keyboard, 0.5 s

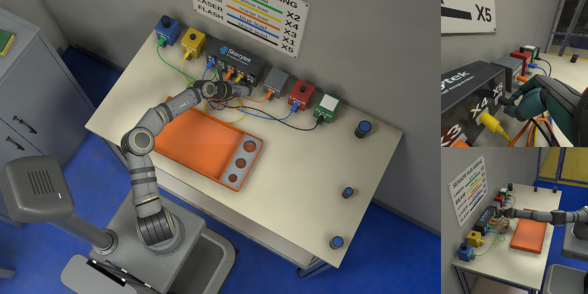R 44 1576 809, 25 77 59, 92 0 -39, 3, tips 13 27 104, 14 49 105, 6 37 56. Base. Camera 1619, -3 94 34, 100 3 0

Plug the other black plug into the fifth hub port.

> d1 w1 x3 thumb 1 1 0 middle 0 1 -2
